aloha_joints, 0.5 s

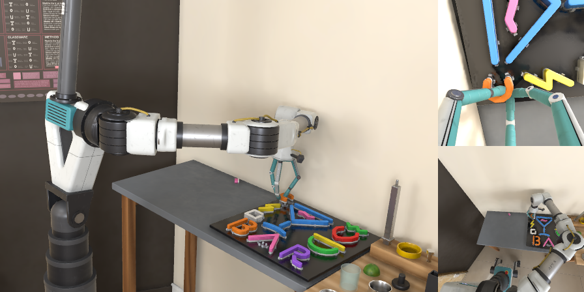R joints 97 47 -96 68 -87 83 59, 666 -305 45, 2 2 -100, -79 62 0, 6, tips 0 -15 200, 5 3 199, -7 3 199. Torso joints 266. Base. Camera -766 -1399 833, 67 66 -32, 71 -70 5
[1.687, 0.823, -1.681, 1.186, -1.523, 1.450, 1.028, 0.03, 0.000, -0.015, 0.200, 0.005, 0.003, 0.199, -0.007, 0.003, 0.199, 0.266, 0.000, 0.000, 0.000]

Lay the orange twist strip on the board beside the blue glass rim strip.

[1.663, 0.820, -1.683, 1.179, -1.529, 1.425, 1.024, 0.06, 0.000, 0.006, 0.191, -0.006, -0.015, 0.192, 0.003, -0.012, 0.192, 0.266, 0.000, 0.000, 0.000]
